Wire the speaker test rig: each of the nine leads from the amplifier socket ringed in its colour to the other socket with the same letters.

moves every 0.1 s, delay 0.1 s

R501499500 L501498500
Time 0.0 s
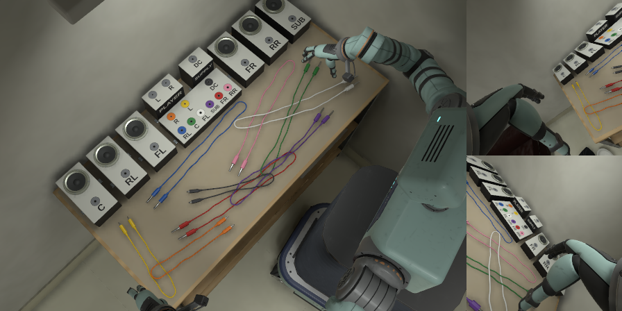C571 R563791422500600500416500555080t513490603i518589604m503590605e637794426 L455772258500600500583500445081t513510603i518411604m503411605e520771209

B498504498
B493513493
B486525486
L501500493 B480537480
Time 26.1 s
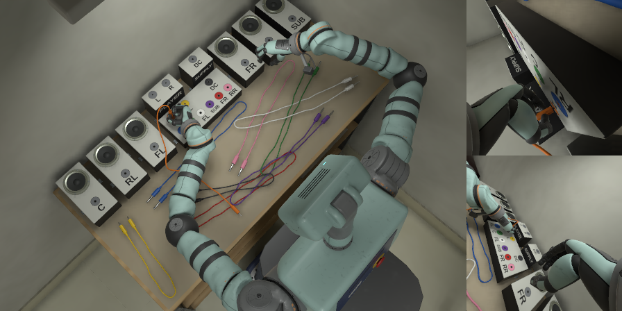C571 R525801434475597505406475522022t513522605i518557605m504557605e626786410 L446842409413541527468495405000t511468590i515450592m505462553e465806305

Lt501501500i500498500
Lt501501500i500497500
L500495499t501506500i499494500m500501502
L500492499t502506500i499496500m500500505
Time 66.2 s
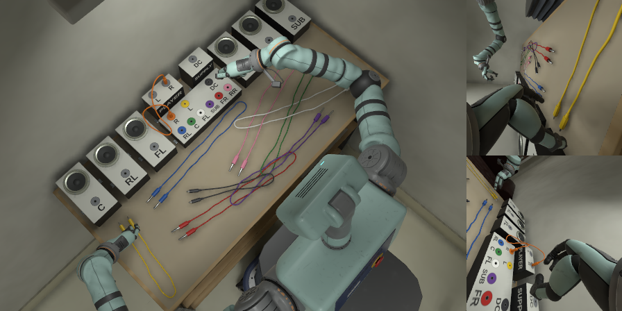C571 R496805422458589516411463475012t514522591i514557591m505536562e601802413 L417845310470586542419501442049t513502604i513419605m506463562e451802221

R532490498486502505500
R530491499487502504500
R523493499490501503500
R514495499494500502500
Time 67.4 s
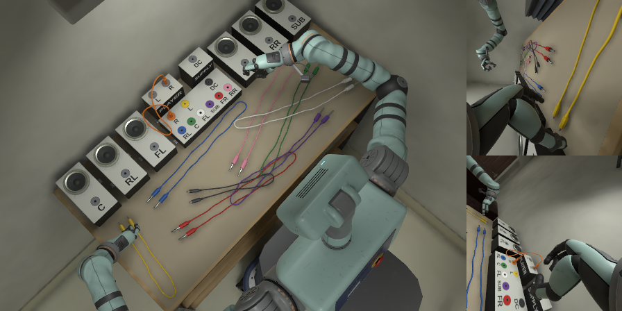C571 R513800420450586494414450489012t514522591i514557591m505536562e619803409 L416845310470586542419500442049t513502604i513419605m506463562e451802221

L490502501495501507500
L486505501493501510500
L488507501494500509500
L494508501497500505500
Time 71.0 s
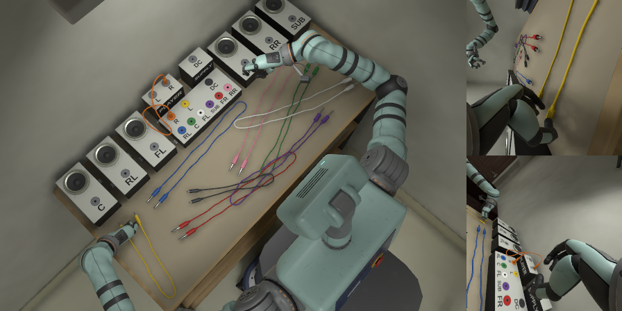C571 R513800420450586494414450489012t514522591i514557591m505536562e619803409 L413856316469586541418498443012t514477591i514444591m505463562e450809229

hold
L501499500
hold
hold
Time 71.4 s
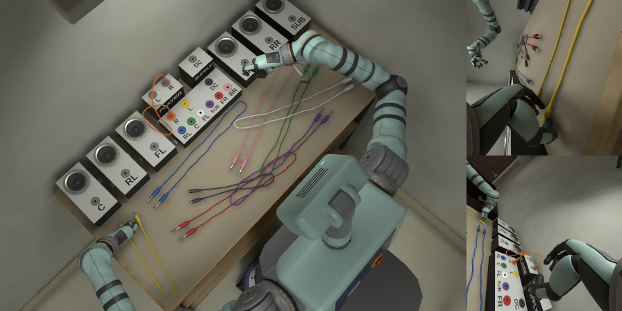C571 R513800420450586494414450489012t514522591i514557591m505536562e619803409 L413857316471586542418500443012t514477591i514443591m505463562e450811230

Lt501497500i501503500
Lt501495500i501505500
hold
Li500505500
Li500505500
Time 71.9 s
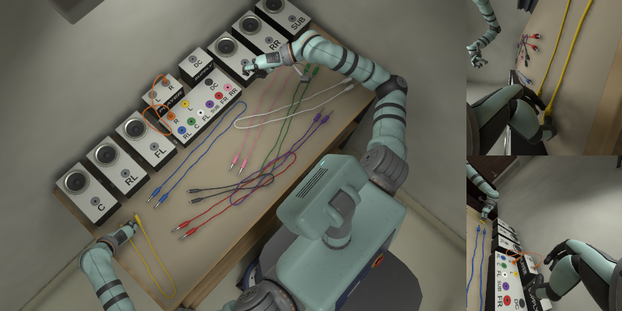C571 R513800420450586494414450489012t514522591i514557591m505536562e619803409 L412857316471586542418500443006t515473591i515448592m505463562e450811230

Lt500499500i500505500
Lt500499500i501505500
Lt500500499i500500499
Lt500494496i501507496m500500499
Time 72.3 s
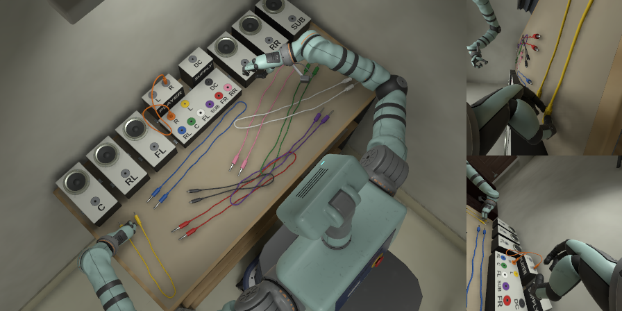C571 R513800420450586494414450489012t514522591i514557591m505536562e619803409 L413857316471586542418500443002t515473591i515452592m505463562e450811230

Lt502487492i503513491m500500497
Lt503482489i504517488
Lt503481489m500500497
Lt502479487i504518487m500500497
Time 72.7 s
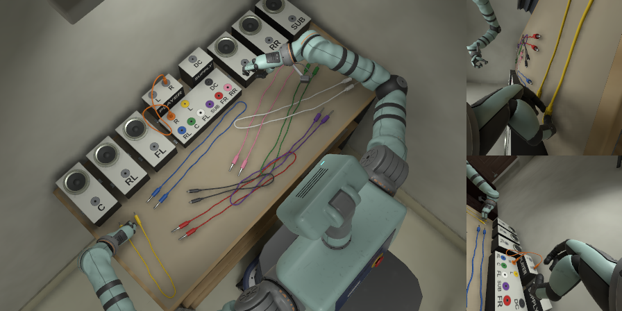C571 R513800420450586494414450489012t514522591i514557591m505536562e619803409 L412857316471586542418500443002t515472591i515453591m505463560e450811230

L501499499
Lt502479486i504518488m500500497
Lt503477484i505519486
L501498499m500500497
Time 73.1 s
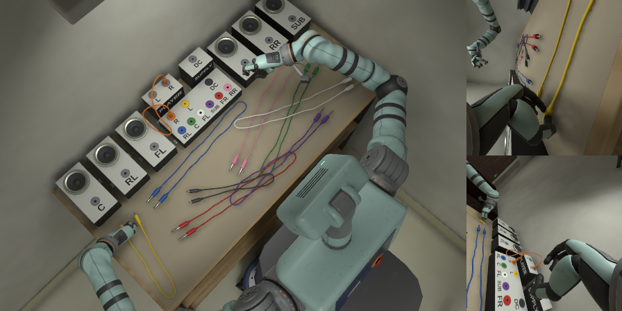C571 R513800420450586494414450489012t514522591i514557591m505536562e619803409 L413857316471586542418500443002t515472591i516453591m505463556e450811230

L501495499
L500490500i505519486m500500498
L501484500
L503479502499498500500e495486500
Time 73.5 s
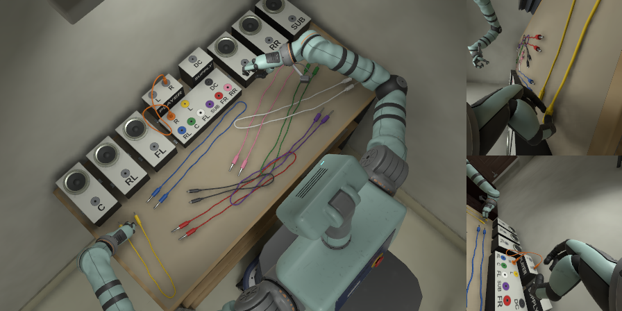C571 R513800420450586494414450489012t514522591i514557591m505536562e619803409 L412854316471586542418500443002t515472592i515453591m506463554e450810230

L505477505497496498500m500499499
L508478509495492496500
L511480514494488495500
L513480517494486494500
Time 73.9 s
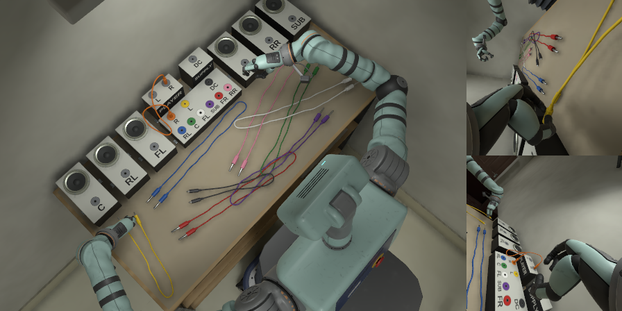C571 R513800420450586494414450489012t514522591i514557591m505536562e619803409 L415845319471589534424499436002t515472592i515453592m506462553e447803230

L513481517493485493500
L513481517493485492500
L513481518494485491500
L514481518495485491500
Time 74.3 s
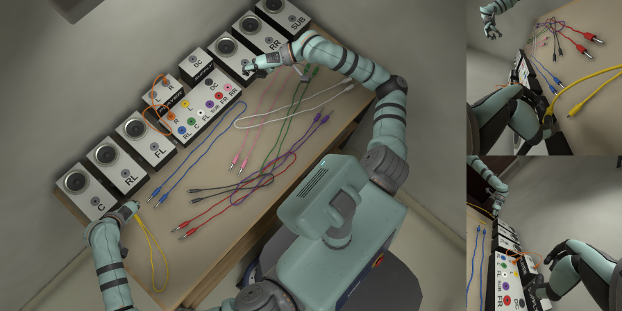C571 R513800420450586494414450489012t514522591i514557591m505536562e619803409 L421838327475595518440499420002t515472592i515453592m506462553e444797234

L513481517495485491500
L513482517495484490500
L513482517496484490500
L513484517497485490500
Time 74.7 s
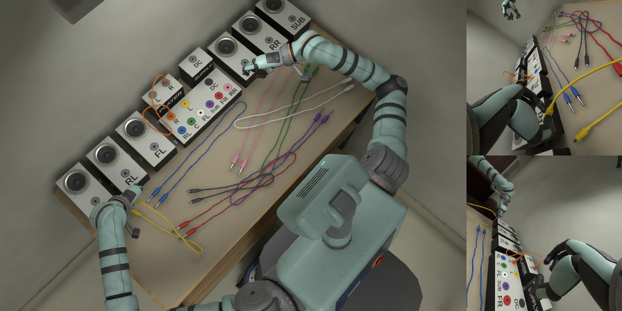C571 R513800420450586494414450489012t514522591i514557591m505536562e619803409 L426830334486599505461500408002t515472592i515453592m506462553e442791241

L513486517497485490500
L513489517498485490500
L513492516499484490500
L512493515499484490500
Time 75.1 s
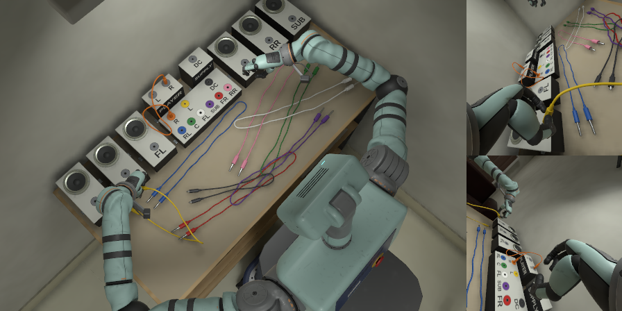C571 R513800420450586494414450489012t514522591i514557591m505536562e619803409 L432825342501600500483500401002t515472592i515453592m506462553e440788248

L512494516499485489500
L512495516500485489500
L512495516501484490500
L513495515502485490500
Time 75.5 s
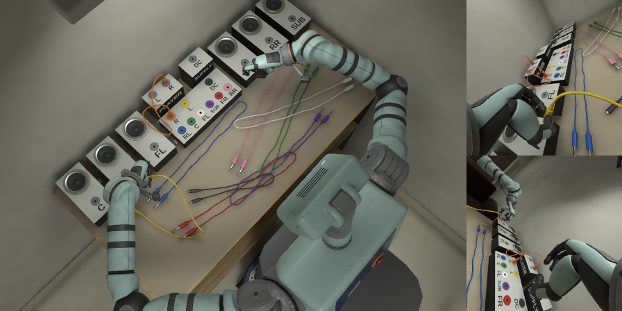C571 R513800420450586494414450489012t514522591i514557591m505536562e619803409 L438824350517598501507500400002t515472592i515453592m506462553e440787253

L513495515503485490500
L513495515503485490500
L513495515503484490500
L513495514504484490500
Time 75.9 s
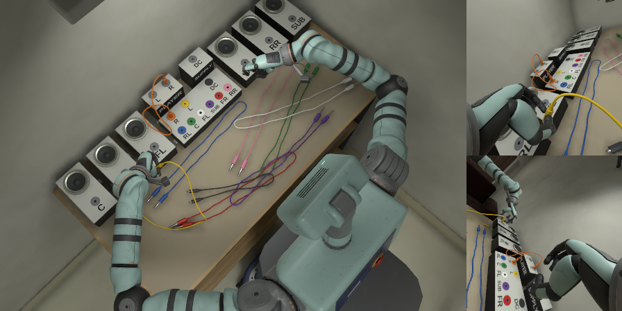C571 R513800420450586494414450489012t514522591i514557591m505536562e619803409 L444822357531594510530500405002t515472592i515453592m506462553e440787256

L513495514505485490500
L513495514505485491500
L513495514505484491500
L513495515506484491500
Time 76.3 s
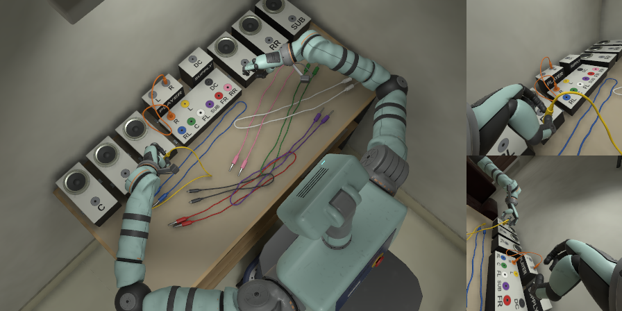C571 R513800420450586494414450489012t514522591i514557591m505536562e619803409 L450820365540588525552500415002t515472592i515453592m506462553e440788259

L514496515507485492500
L514496514507485492500
L514495513508485492500
L514495514508484493500
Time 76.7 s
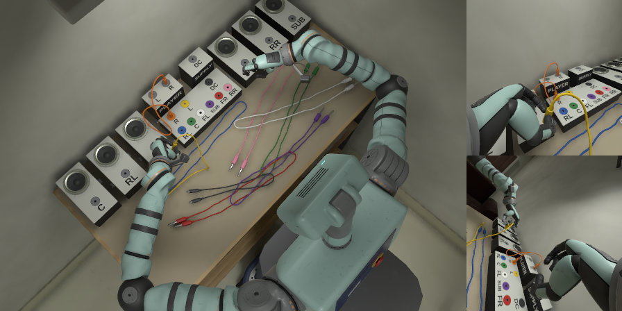C571 R513800420450586494414450489012t514522591i514557591m505536562e619803409 L456819372543579543570500429002t515472592i515453592m506462553e441791262

L513496515508484493500
L510497516508486494500
L504497519508487495500
L496498523507488496500
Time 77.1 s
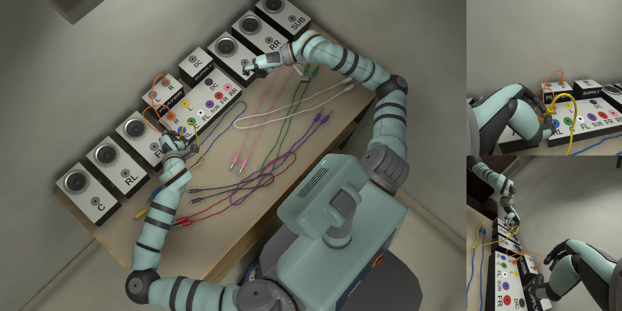C571 R513800420450586494414450489012t514522591i514557591m505536562e619803409 L460817380539569561584500446002t515472592i515453592m506462553e443798268

L489499526506490497500t502477482i504519486
L484499528506491498500e509506524
L481500529505492498500
L480500530505492498500
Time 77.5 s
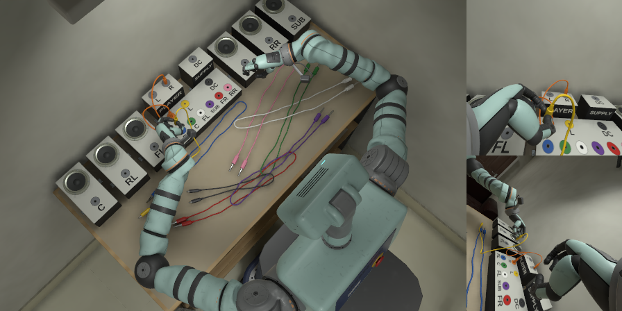C571 R513800420450586494414450489012t514522591i514557591m505536562e619803409 L454817393532562572591500460002t515472591i516452592m506462553e447803278

L480499530506492498500
L480499530505492499500t504482489i504517487
L481500528505492499500
L489500516
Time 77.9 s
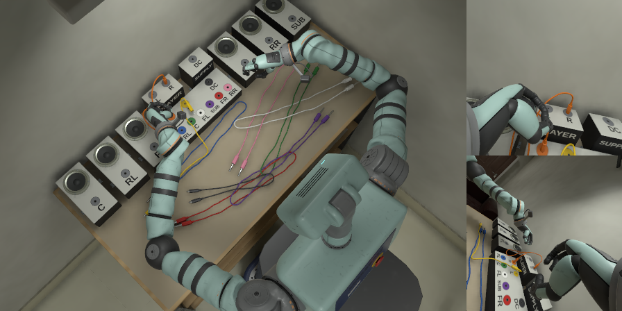C571 R513800420450586494414450489012t514522591i514557591m505536562e619803409 L445817407525555580596500470000t514465588i516458590m506462553e453804290

Lt504481487i505518485
L499497498i505519485
hold
Lt504482488i504517486m500499499
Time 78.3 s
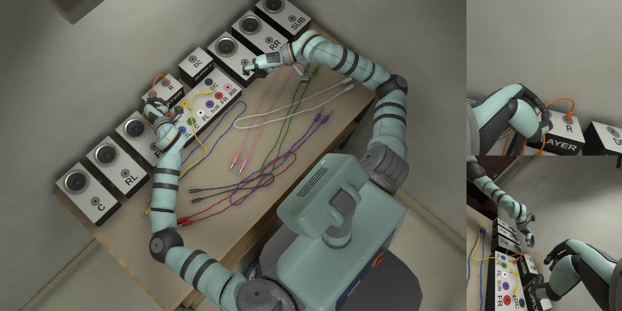C571 R513800420450586494414450489012t514522591i514557591m505536562e619803409 L443818410523554581596500473000t514465589i516458591m506462553e455804294

Lt503486491i503512490m500499498
Lt502491495i502508494
Lt501496497i501504497m500499498
Lt501500499i501499499
Lt501501499m500501502
Lm500501504
L501499498499501500500t500502500i500499500m500501504
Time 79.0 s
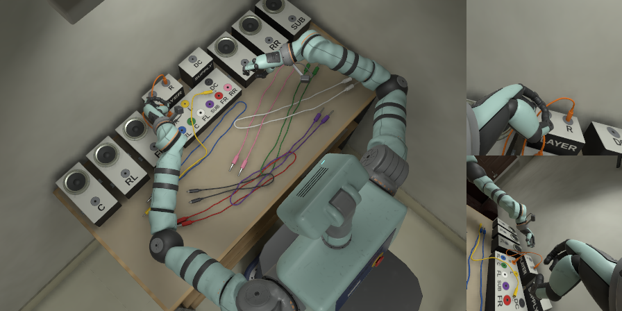C571 R513800420450586494414450489012t514522591i514557591m505536562e619803409 L443818410523554581596500473000t515466589i517457591m506461550e455804294

L501499499499504501500t500507501i499493501m500501505
L502500499497507502500t499512501i498487501m500502507
L504502499495511503500t499511501i498486501m500501507
L505502499494514504500i498491500m500500506
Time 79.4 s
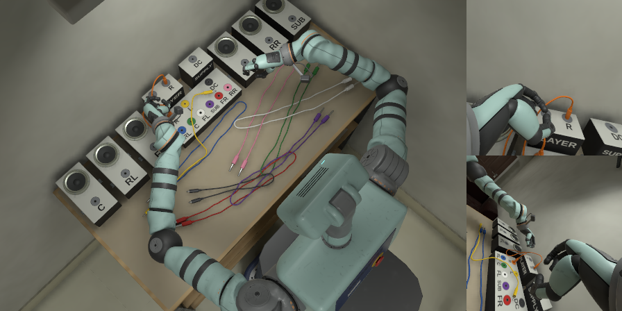C571 R513800420450586494414450489012t514522591i514557591m505536562e619803409 L444818410526556578595501468003t515472590i516451592m506463557e455803294

L505503499493515505500
L507503498494515505500
L510502495494515506500t501500500
L518502488495515506500
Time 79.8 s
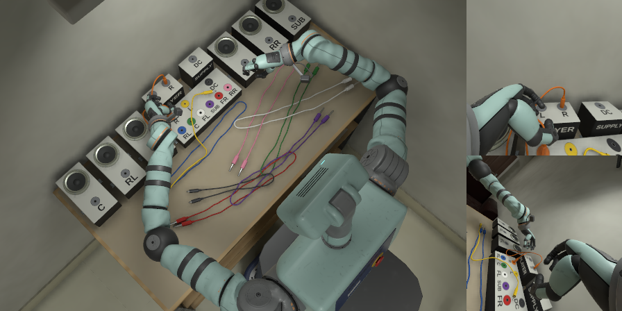C571 R513800420450586494414450489012t514522591i514557591m505536562e619803409 L447821410538565565585503447014t514479590i514442592m506463562e453797294

L527502479495514506500i500501500e491494487
L533502473495514506500t500499501
L538501469496514506500
L540502467496514506500t500499500
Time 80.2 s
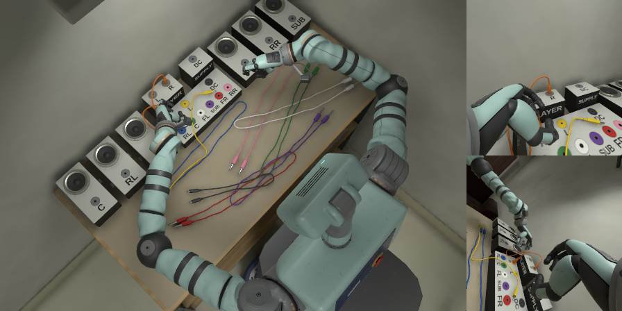C571 R513800420450586494414450489012t514522591i514557591m505536562e619803409 L457822402544574551571506430014t515479590i514443592m506463563e449794289

L541502467496514506500
L540501468496513506500
L538501469497512506500
L531501475498510504500
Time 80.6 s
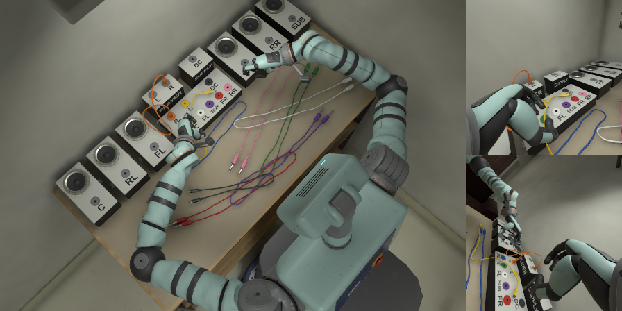C571 R513800420450586494414450489012t514522591i514557591m505536562e619803409 L475824388545581538555508417012t514478590i514443592m506463563e445794281

L521501483498507503500
L512500490499505502500
hold
L501498498
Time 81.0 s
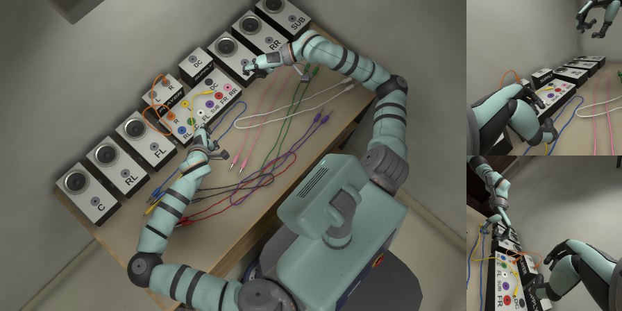C571 R513800420450586494414450489012t514522591i514557591m505536562e619803409 L485825380544584531545509411012t514478590i514443592m506463563e445794278

hold
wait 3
L499498498
hold
hold
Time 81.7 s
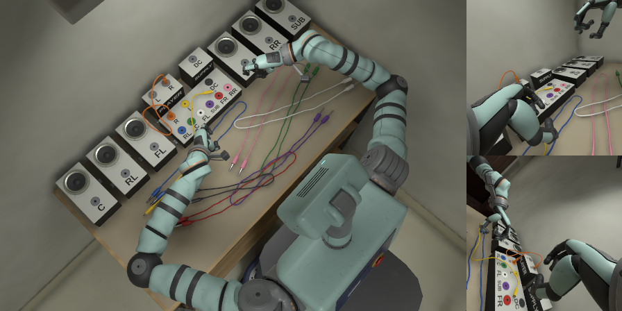C571 R513800420450586494414450489012t514522591i514557591m505536562e619803409 L485825380544584531544509411012t514478590i514443592m506463563e444794278

hold
B500495500
B500482500
B500467500
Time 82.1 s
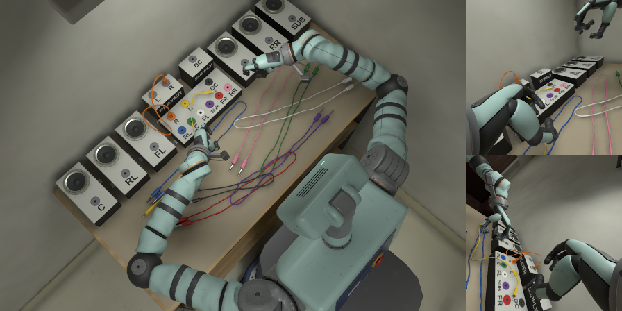C571 R513800421450587494414450489012t514522591i514557591m505536562e619803410 L485825381545584531545509411012t514478590i514443592m506463563e445794278

B500456500
B499454500
B499460500
B500473500
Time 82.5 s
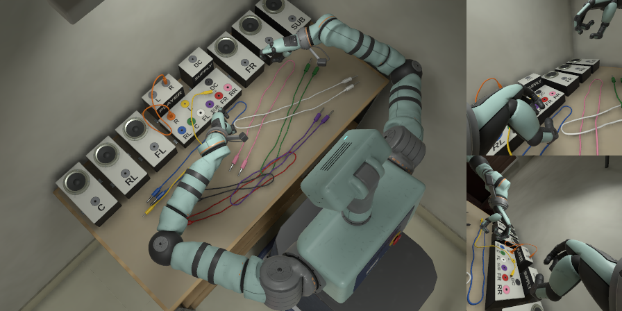C571 R528801436450586493414449490012t514522591i514557591m505536562e631803422 L499825396544584530544509411012t514478590i514443592m506463563e457794291

B500489500
hold
hold
hold
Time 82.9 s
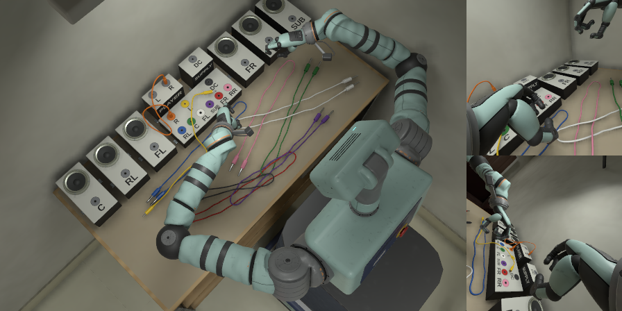C571 R529800438450587494414450489012t514522591i514557591m505536562e635803428 L501825397545584531545509411012t514478590i514443592m506463563e461794295

hold
hold
hold
hold
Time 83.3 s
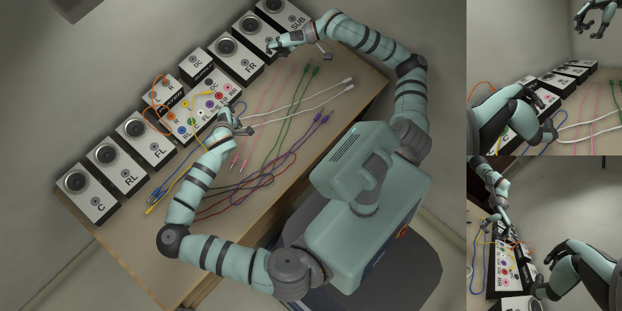C571 R530800439450586494414450489012t514522591i514557591m505536562e636803427 L502825398544584531544509411012t514478590i514443592m506463563e461794296

hold
hold
L497499504500501501500
L491501509500502501500
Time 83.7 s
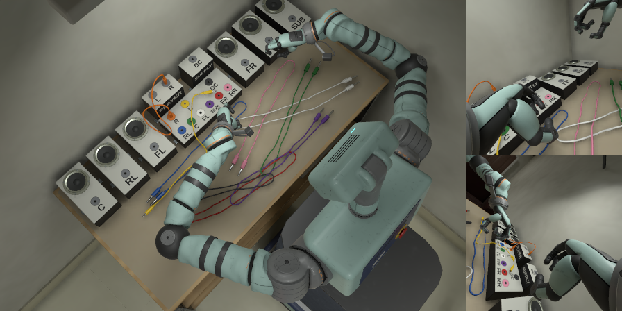C571 R530800438450586494414450489012t514522591i514557591m505536562e636803427 L501825398544584531544509411012t514478590i514443592m506463563e461794296

L483503516500504502500
L477505522499506504500
L473506527499507504500
L471506529500507504500
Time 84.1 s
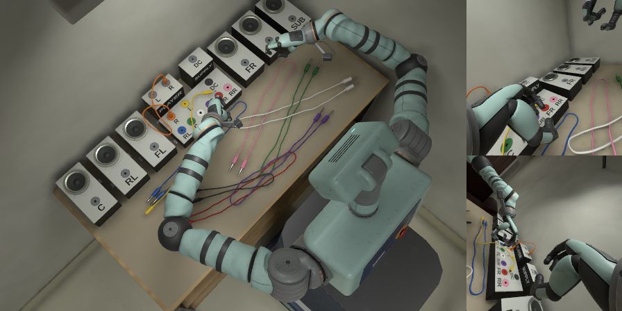C571 R530800438450586494414450489012t514522591i514557591m505536562e636803427 L493827407543586526537510408012t514478590i514443592m506463563e463792300

L471506529500507505500
L471506529500507505500
L472505528501507505500
L474505525501506504500
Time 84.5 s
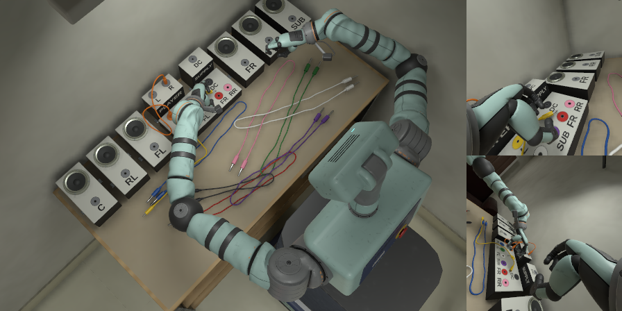C571 R530800438450586494414450489012t514522591i514557591m505536562e636803427 L480831420540589521525511404012t514478590i514443592m506463563e469793313

L481504518500504503500
L489502510500503503500
L496501503
L500499499
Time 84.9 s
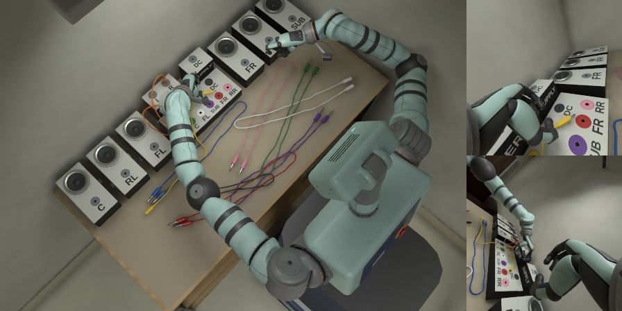C571 R530800438450586494414450489012t514522591i514557591m505536562e636803427 L472833428538591518518512402012t514478590i514443592m506463563e480793326

hold
hold
hold
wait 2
L501498496
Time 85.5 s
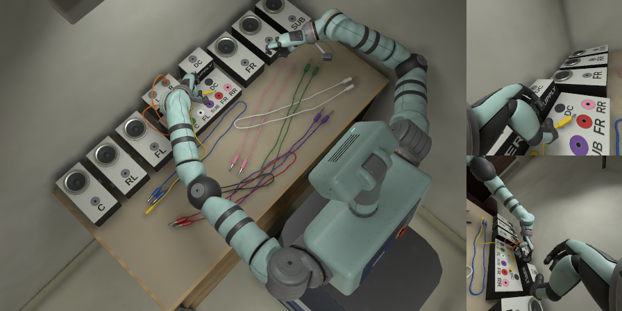C571 R530800438450586494414450489012t514522591i514557591m505536562e636803427 L472833428538591518519512402012t514478590i514443592m506463563e481793327

hold
hold
hold
L505503499500499500500
